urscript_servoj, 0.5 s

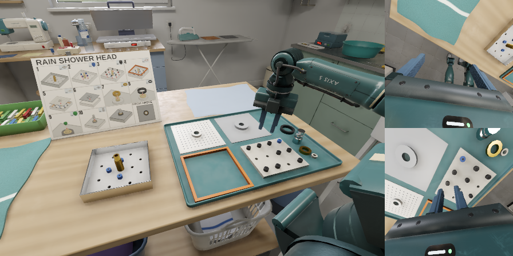R joints 106 92 -100 99 -90 96 -109, 359 -524 99, 1 0 -100, -90 -44 -1, 25. L joints 119 44 -98 87 -70 103 -136, 480 244 254, 0 0 -100, 0 -100 0, 110. Torso joints 378. Base. Head -35 36. Camera 101 -50 442, 67 -46 -59, -57 -82 0
servoj([1.8505, 1.6049, -1.7372, 1.7236, -1.5640, 1.6775, -1.9020]) # right
rq_move(196) # right
servoj([2.0828, 0.7715, -1.7183, 1.5178, -1.2141, 1.8007, -2.3798]) # left
rq_move(0) # left
set_torso([0.378])
set_base([0.000, 0.000, 0.0000])
set_head([-0.6025, 0.6262])

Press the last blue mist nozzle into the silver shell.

servoj([1.7741, 1.6691, -1.7464, 1.5622, -1.5934, 1.5917, -2.1196]) # right
set_base([0.000, 0.000, 0.0001])
